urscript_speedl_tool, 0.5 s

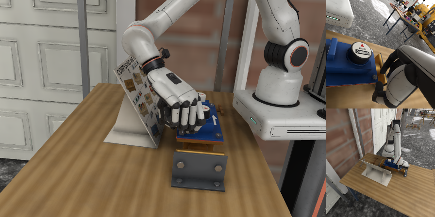R 70 393 734, 3 100 -3, 81 -4 -58, 13, tips 24 42 154, 25 91 156, 9 61 105, -14 57 94, -30 56 84. Base. Camera 516, 2 40 92, 100 -6 0

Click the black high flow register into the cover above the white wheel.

speedl(in_tool([0.012, 0.000, 0.003, 0.00, 0.00, 0.00]), a=5)
rq_move(230)
set_thumb([0.000, 0.000, 0.000])
set_index([0.000, 0.000, 0.000])
set_middle([0.000, 0.000, 0.000])
set_ring([0.000, 0.000, 0.000])
set_little([0.000, 0.000, 0.000])
set_base([0.000, 0.000, 0.000])
